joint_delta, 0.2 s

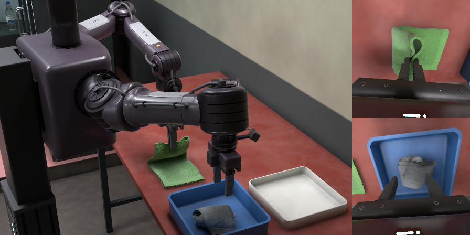R joints 125 65 -134 128 -72 4 -22, 364 -277 921, 0 0 -100, -16 -99 0, 59. L joints 100 23 -110 114 -67 2 -9, 379 28 896, -1 -8 -100, -16 -98 8, 7. Torso joints 723. Base. Camera -292 -1148 1693, 45 77 -46, 86 -51 -2

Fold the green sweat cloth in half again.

L465443496457515476513499 B500500500
